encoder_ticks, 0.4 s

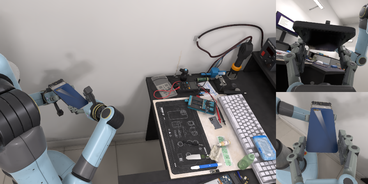R joints -13 18 125 80 -85 114, 298 -93 892, 7 90 -42, 100 -8 -2, 70. L joints -5 -8 69 121 -100 -100, 304 0 871, 10 -76 64, -97 7 24, 71. Torso joints 438. Camera -21 -603 1656, 53 35 -77, 60 -80 5
1905,2255,3467,2957,1083,3347,70,1988,1958,2838,3424,909,908,71,438

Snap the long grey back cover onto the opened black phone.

1923,2206,3477,2921,1041,3364,64,1987,1957,2839,3424,909,908,56,438
